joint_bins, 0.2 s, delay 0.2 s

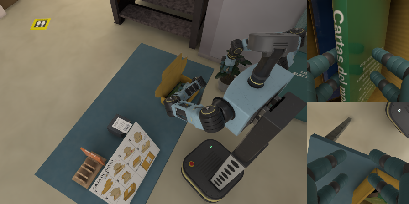R joints 53 85 -74 133 68 -73 -84, 352 -301 980, 11 0 -99, -70 71 -7, 28, tips 19 -22 131, 19 22 131, -19 22 131, -19 -21 131. L joints 55 7 -99 82 26 -79 -78, 460 -20 850, 47 10 -87, 85 18 49, 34, tips 18 25 131, 19 -25 131, -19 -25 131, -19 25 131. Torso joints 815. Base. Camera -121 679 2121, 43 -32 -84, -64 -77 -4

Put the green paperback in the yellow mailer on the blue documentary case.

128 128 128 128 128 128 128 64 128 128 128 128 128 128 128 128 128 128 128 128 127 128 131 123 136 132 121 122 128 130 128 128 124 128 128 125 128 128 130 128 128 128 128 128
